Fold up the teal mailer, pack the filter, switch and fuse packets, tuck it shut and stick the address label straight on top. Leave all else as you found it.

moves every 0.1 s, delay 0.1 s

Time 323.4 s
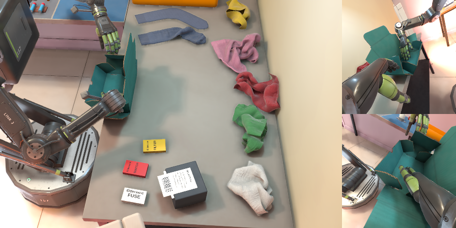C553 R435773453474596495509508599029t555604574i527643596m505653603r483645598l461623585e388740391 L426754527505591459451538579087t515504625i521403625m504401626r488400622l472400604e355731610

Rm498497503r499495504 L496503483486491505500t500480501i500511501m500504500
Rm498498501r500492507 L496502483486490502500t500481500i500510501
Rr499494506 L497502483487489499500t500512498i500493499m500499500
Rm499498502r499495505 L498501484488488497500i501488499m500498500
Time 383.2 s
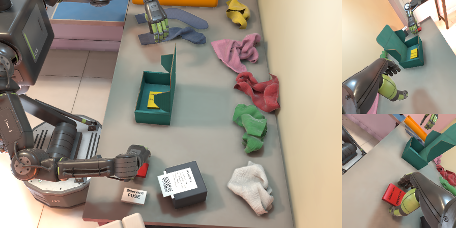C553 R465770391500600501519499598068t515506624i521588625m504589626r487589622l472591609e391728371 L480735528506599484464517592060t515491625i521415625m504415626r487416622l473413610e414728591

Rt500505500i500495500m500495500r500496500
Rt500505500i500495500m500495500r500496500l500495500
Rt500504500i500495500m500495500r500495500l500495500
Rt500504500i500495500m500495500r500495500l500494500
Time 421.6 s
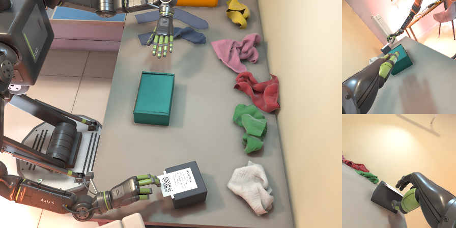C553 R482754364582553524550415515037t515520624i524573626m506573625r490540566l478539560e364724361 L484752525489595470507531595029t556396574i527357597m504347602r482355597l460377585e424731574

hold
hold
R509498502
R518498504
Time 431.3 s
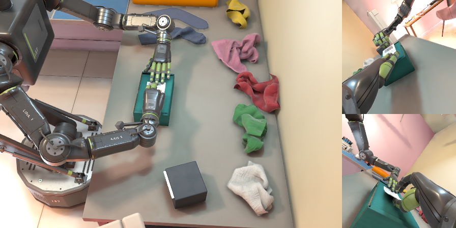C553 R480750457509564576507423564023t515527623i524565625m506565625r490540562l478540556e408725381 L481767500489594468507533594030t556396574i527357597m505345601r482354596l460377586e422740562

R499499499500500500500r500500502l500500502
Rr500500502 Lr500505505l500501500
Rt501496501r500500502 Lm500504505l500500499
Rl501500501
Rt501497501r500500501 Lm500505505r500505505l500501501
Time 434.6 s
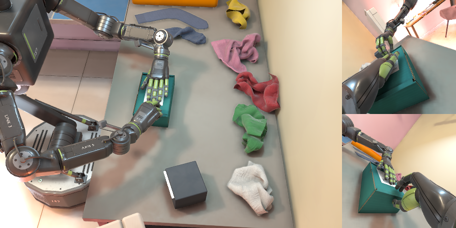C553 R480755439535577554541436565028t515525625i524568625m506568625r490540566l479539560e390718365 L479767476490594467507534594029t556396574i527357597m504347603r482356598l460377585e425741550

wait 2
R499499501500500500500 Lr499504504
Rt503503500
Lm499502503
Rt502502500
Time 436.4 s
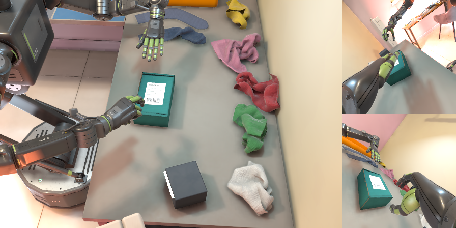C553 R464731422541581542556441558060t515509624i524584625m506584625r490540566l479539560e368696354 L474746517489595470507531595030t556396574i527357597m504346601r483355597l460377585e420736575

L494484548
R499499501500500501500 L497491531
L499496512
L499499501
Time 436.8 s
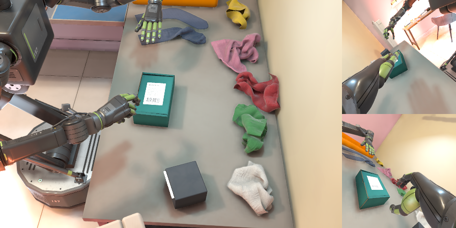C553 R462727420542582540559442557060t515509624i524584625m506584625r490540566l479539560e362692353 L472741534489595470507531595030t556396574i527357597m504347601r483355597l460377585e416732584

hold
hold
hold
hold
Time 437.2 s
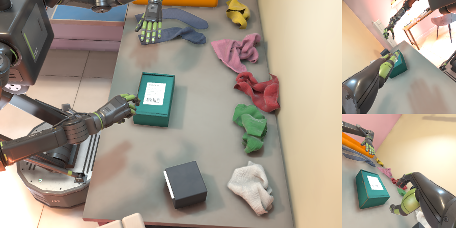C553 R462727420542582540559442557060t515509624i524584625m506584625r490540566l479539560e362692353 L472741533489595470507531595030t556396574i527357597m504347601r483355597l460377585e416732584

R499499501
hold
hold
hold
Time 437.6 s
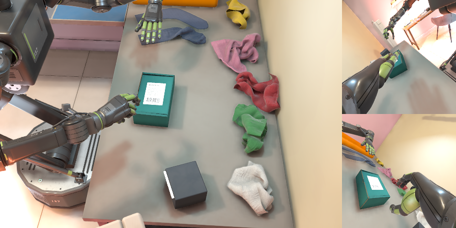C553 R462727420542582540559442557060t515509624i524584625m506584625r490540566l479539560e362692353 L472741533489595470507531595030t556396574i527357597m504347601r483355597l460377585e417732584

hold
hold
hold
hold
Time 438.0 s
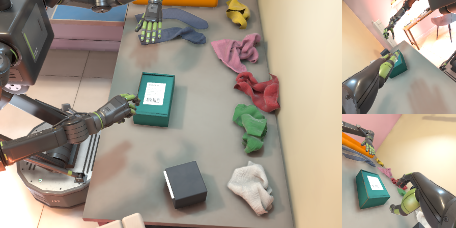C553 R461727420542582540559442557060t515509624i524584625m506584625r490540566l479539560e362692353 L472741533489595470507531595030t556396574i527357597m504347601r483355597l460377585e417732584

done
